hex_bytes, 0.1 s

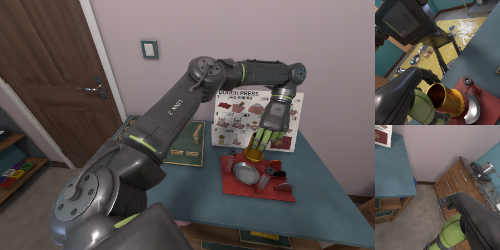R 496 322 -62, 0 100 0, 78 0 63, 96, tips 15 -12 123, 21 106 124, 4 106 125, -13 107 122, -28 104 102. L 253 350 363, 0 100 1, 50 -1 87, 64, tips 15 -7 124, 24 -86 125, 7 -86 125, -10 -41 60, -22 -40 55. Base. Head 51 38. Camera 573, 0 62 79, 100 0 0

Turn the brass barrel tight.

8008008008008008000008008008008008008008008008008008008008008008008027F080780B80A54A5638008008008008008008008008008007FF80C800800800800800800800800
